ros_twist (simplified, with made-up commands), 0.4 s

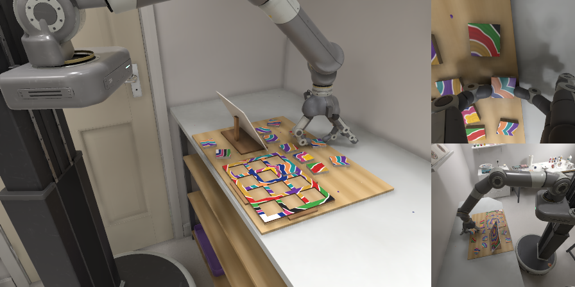R 726 214 879, 3 1 -100, 98 19 4, 40, tips 0 -33 158, 30 115 165, 0 30 160, -30 117 164. Base. Camera 444 -673 1369, -6 87 -48, 100 5 -4

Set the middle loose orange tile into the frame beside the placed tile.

twist: {linear: {x: -0.078, y: -0.054, z: 0.052}, angular: {x: 0.03, y: -0.03, z: 0.11}}
gripper: {position: 0.025}
thumb: {thumb_x: 0.000, thumb_y: 0.000, thumb_z: 0.000}
index: {index_x: 0.000, index_y: -0.005, index_z: 0.005}
middle: {middle_x: 0.000, middle_y: 0.000, middle_z: 0.000}
ring: {ring_x: 0.000, ring_y: -0.006, ring_z: 0.005}
cmd_vel: {linear: {x: 0.000, y: 0.000}, angular: {z: 0.000}}
